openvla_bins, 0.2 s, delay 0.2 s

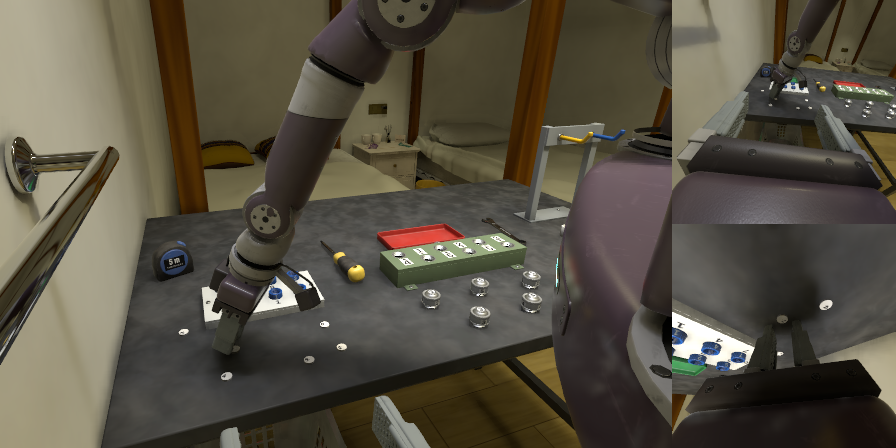R -159 166 610, -37 83 42, -18 38 -91, 25. L -14 141 268, -34 -29 89, 94 -5 35, 94. Camera 411, 0 -92 -38

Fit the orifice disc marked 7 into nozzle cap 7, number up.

129 130 129 128 128 128 67 128 128 128 128 128 128 255
